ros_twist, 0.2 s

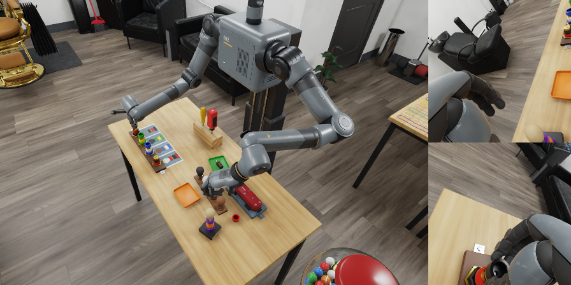R 512 -389 86, 5 8 -100, -39 -92 -9, 23, tips 17 26 123, 25 65 125, 6 66 124, -14 43 57. L 469 371 288, 0 0 -100, -76 65 0, 58, tips 17 -10 124, 27 -84 125, 6 -85 125, -13 -40 66. Base. Camera 813 811 1064, -42 -59 -69, -82 57 1

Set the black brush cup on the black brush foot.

right_twist: {linear: {x: -0.007, y: -0.006, z: 0.000}, angular: {x: 0.01, y: -0.02, z: -2.13}}
right_gripper: {position: 0.008}
right_thumb: {thumb_x: 0.000, thumb_y: 0.000, thumb_z: 0.000}
right_index: {index_x: 0.000, index_y: 0.000, index_z: 0.000}
right_middle: {middle_x: 0.000, middle_y: 0.000, middle_z: 0.000}
right_ring: {ring_x: 0.000, ring_y: 0.000, ring_z: 0.000}
left_twist: {linear: {x: 0.000, y: 0.000, z: 0.000}, angular: {x: 0.00, y: 0.00, z: 0.00}}
left_gripper: {position: 0.058}
left_thumb: {thumb_x: 0.000, thumb_y: 0.000, thumb_z: 0.000}
left_index: {index_x: 0.000, index_y: 0.000, index_z: 0.000}
left_middle: {middle_x: 0.000, middle_y: 0.000, middle_z: 0.000}
left_ring: {ring_x: 0.000, ring_y: 0.000, ring_z: 0.000}
cmd_vel: {linear: {x: 0.000, y: 0.000}, angular: {z: 0.00}}
